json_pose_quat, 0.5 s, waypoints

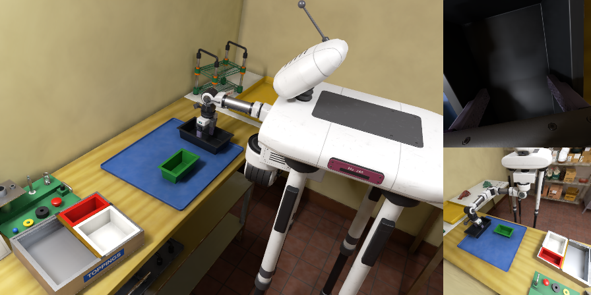R 616 -382 33, 1 1 -100, -20 -98 -1, 93. Base. Camera 70 1000 1039, 25 -77 -58, -92 -38 11
{"arm": {"position": [0.616, -0.382, 0.033], "rotation": [0.003, -0.995, 0.098, -0.005], "gripper": 0.093}, "base": [0.000, 0.000, 0.000]}

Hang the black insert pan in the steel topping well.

{"arm": {"position": [0.615, -0.381, 0.068], "rotation": [0.002, -0.995, 0.099, -0.005], "gripper": 0.101}}
